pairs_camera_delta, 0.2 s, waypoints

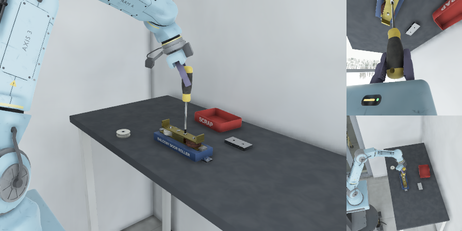R 43 -106 894, 41 88 25, 13 -32 94, 33. Base. Camera 412, 1 -94 -33

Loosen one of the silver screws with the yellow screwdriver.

position x=-8 y=+6 z=+2 rotation rx=+0.2 ry=-21.4 rz=-7.0 grip=-33 | base forward=+0 left=+0 turn_left=+0.0
